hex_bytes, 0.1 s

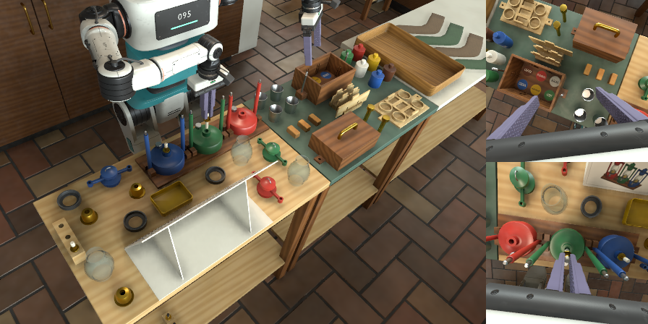R -31 917 987, 0 100 0, -77 0 -63, 11. L 348 830 1272, 24 97 -9, -36 0 -93, 128. Base. Camera 1059, 8 76 65, 100 -10 0

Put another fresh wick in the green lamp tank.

7FC7F986C800800800EE5800800800800800800000800800800
